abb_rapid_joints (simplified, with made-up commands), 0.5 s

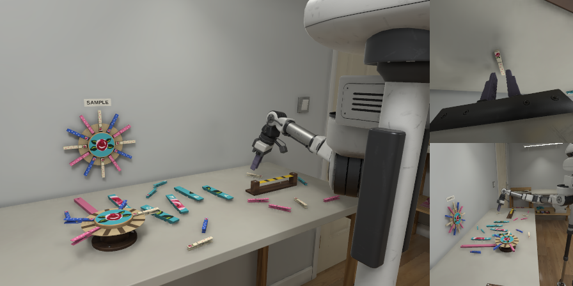R joints 61 76 -65 68 -104 87 155, 862 -285 47, 33 17 -93, -45 89 0, 20. Torso joints 617. Base. Camera -64 541 398, 81 -54 -20, -55 -83 2
MoveAbsJ [61.0,75.7,-64.8,68.1,-104.1,87.3,154.6], v10, fine, tool0;
g_MoveTo 20.2;
Set_torso [616.5];
Set_base [0.0,0.0,0.0];

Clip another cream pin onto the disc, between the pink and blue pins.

MoveAbsJ [60.7,73.2,-66.2,67.7,-105.6,84.3,154.5], v80, fine, tool0;
Set_base [-0.1,0.0,0.0];
